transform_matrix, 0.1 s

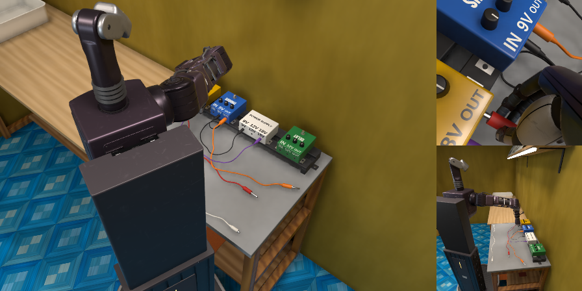R 475 -408 65, 45 0 -89, -86 -25 -44, 8, tips 9 28 104, 19 48 105, 4 50 105, -9 37 47, -18 35 43. Base. Camera -618 124 1136, 59 -34 -73, -50 -87 0
matrix: 0.225 -0.864 0.451 0.475 -0.968 -0.253 -0.001 -0.408 0.114 -0.436 -0.893 0.065; gripper: 0.008; thumb: 0.009 0.028 0.104; index: 0.019 0.048 0.105; middle: 0.004 0.050 0.105; ring: -0.009 0.037 0.047; little: -0.018 0.035 0.043
base: 0.000 0.000 0.000

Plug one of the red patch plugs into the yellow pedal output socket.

matrix: 0.223 -0.862 0.454 0.481 -0.967 -0.254 -0.007 -0.422 0.121 -0.438 -0.891 0.065; gripper: 0.000; thumb: 0.019 0.067 0.080; index: 0.015 0.026 0.094; middle: 0.004 0.030 0.093; ring: -0.009 0.036 0.048
